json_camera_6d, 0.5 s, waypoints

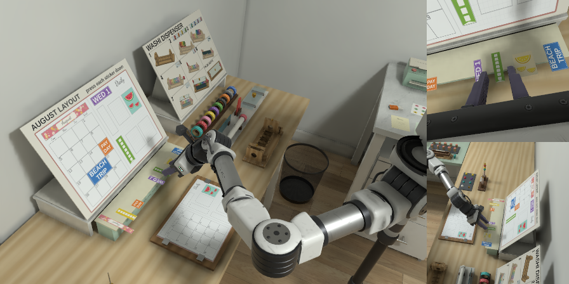R -137 82 1151, -65 34 67, 43 -56 70, 34. Camera 908, 7 -76 -65
{"arm": {"position": [-0.137, 0.082, 1.151], "rotation": [-0.622, -0.751, -0.220, 0.432, -0.564, 0.704], "gripper": 0.034}}

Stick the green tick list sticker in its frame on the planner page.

{"arm": {"position": [-0.150, 0.090, 1.165], "rotation": [-0.620, -0.753, -0.221, 0.432, -0.562, 0.705], "gripper": 0.034}}
